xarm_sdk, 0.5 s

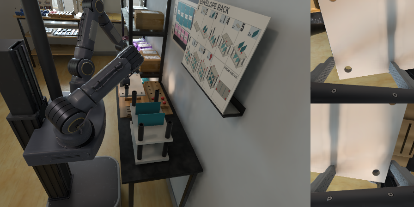R 291 275 122, -2 8 -100, 23 -97 -8, 110. L 289 473 124, -1 -7 -100, -19 -98 7, 110. Base. Camera 250 -751 772, 21 78 -59, 98 -19 9
right.set_servo_cartesian([291.4, 275.0, 121.8, -175.5, 0.4, 13.6])
right.set_gripper_position(850)
left.set_servo_cartesian([288.5, 473.3, 123.6, 176.1, 0.0, -11.1])
left.set_gripper_position(850)
base.move(0.0, 0.0, 0.0)

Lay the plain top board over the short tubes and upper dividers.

right.set_servo_cartesian([296.8, 235.1, 225.2, -175.1, 0.1, 14.0])
left.set_servo_cartesian([294.2, 423.5, 225.3, 175.1, -0.1, -11.8])
left.set_gripper_position(847)
base.move(-0.1, 0.1, 0.0)
